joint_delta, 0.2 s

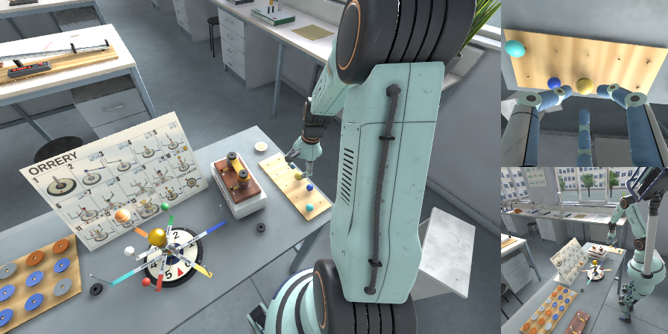R joints 36 24 117 6 33 -16, 337 -257 929, 0 -1 -100, 91 -42 0, 44, tips 0 -30 147, 26 15 147, -26 15 147. Torso joints 294. Base. Camera 34 168 1541, 52 -35 -78, -55 -84 0

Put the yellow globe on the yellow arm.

R498514501502485500499t500500500i500500500m501500499
